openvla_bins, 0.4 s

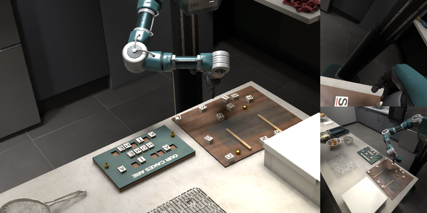R 209 -61 2125, 8 82 57, -17 -55 82, 25, tips 15 19 124, 15 75 126, 6 43 74, -10 40 66, -22 39 59. Base. Camera 1268, -7 -82 -57

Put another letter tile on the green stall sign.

169 115 155 121 59 81 66 128 128 128 128 128 128 128 128 128 128 128 128 128 128 128 128 128 128
